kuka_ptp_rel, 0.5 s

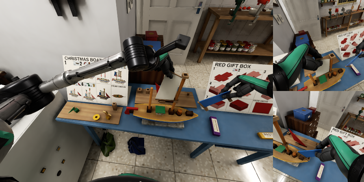R joints 10 36 10 115 58 -78 14, 476 -270 273, 5 40 -91, 99 10 10, 0, tips 15 39 124, 23 51 126, 5 53 125, -10 43 56, -22 42 51. L joints 62 36 -61 123 34 -75 87, 465 -34 350, 15 -50 -85, -99 -4 -15, 0, tips 17 -39 124, 24 -52 125, 8 -50 125, -10 -43 56, -22 -42 51. Torso joints 354. Base. Head 12 45. Camera 93 17 632, 67 15 -73, 21 -98 -1

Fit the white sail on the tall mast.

R: PTP_REL {A1 -0.12, A2 -0.05, A3 -0.02, A4 -0.05, A5 -0.05, A6 0.11, A7 -0.09}
L: PTP_REL {A1 -4.42, A2 1.46, A3 -3.66, A4 -0.74, A5 -6.01, A6 5.10, A7 1.58}
L: GRIP(0.3)
SET_torso({t1 0.9})
